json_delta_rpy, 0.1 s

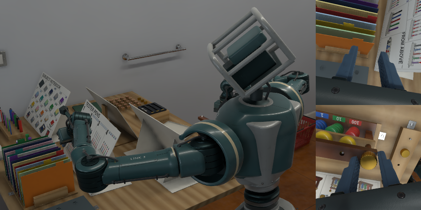R 388 -453 179, -1 0 -100, -99 -16 1, 31. L 651 243 290, 68 -23 -70, -31 -95 1, 35. Base. Camera -472 1038 994, 60 -70 -38, -76 -65 -1

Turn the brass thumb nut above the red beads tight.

{"right": {"position": {"x": 0.0, "y": 0.1, "z": 0.0}, "rotation": {"roll": -0.3, "pitch": -0.1, "yaw": 11.1}}}
